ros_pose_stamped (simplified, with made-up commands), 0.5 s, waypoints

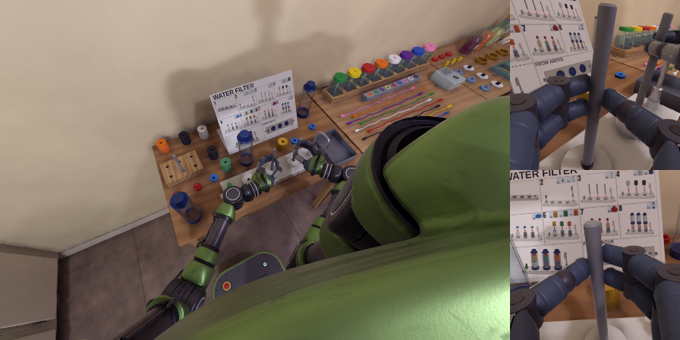R 452 -421 179, 100 0 -9, 0 -100 0, 6, tips 0 -11 145, 12 12 146, -12 13 146. L 457 -299 149, 64 -76 -4, -76 -64 2, 7, tips 0 13 145, 12 -11 146, -12 -11 146. Base. Camera 92 -32 830, 45 -23 -87, -45 -89 0
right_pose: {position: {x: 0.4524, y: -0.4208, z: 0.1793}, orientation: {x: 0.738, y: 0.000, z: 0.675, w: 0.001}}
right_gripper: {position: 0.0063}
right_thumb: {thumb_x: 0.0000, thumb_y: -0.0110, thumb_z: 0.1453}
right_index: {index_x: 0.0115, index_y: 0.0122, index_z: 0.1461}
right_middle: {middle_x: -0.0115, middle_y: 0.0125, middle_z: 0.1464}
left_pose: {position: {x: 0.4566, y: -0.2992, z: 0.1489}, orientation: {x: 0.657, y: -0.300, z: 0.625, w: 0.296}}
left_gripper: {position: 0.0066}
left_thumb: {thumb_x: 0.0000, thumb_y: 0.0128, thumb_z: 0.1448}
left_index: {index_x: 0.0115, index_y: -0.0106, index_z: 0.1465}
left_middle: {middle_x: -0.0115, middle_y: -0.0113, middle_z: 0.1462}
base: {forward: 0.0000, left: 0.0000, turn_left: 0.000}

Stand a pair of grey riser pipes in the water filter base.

right_pose: {position: {x: 0.4506, y: -0.4199, z: 0.1653}, orientation: {x: 0.741, y: 0.001, z: 0.672, w: 0.002}}
right_gripper: {position: 0.0000}
right_thumb: {thumb_x: 0.0000, thumb_y: 0.0021, thumb_z: 0.1395}
right_index: {index_x: 0.0115, index_y: 0.0016, index_z: 0.1416}
right_middle: {middle_x: -0.0115, middle_y: 0.0017, middle_z: 0.1417}
left_pose: {position: {x: 0.4566, y: -0.2992, z: 0.1349}, orientation: {x: 0.657, y: -0.299, z: 0.627, w: 0.293}}
left_gripper: {position: 0.0000}
left_thumb: {thumb_x: 0.0000, thumb_y: 0.0011, thumb_z: 0.1393}
left_index: {index_x: 0.0115, index_y: -0.0002, index_z: 0.1427}
left_middle: {middle_x: -0.0115, middle_y: -0.0022, middle_z: 0.1422}
base: {forward: 0.0000, left: 0.0002, turn_left: 0.000}
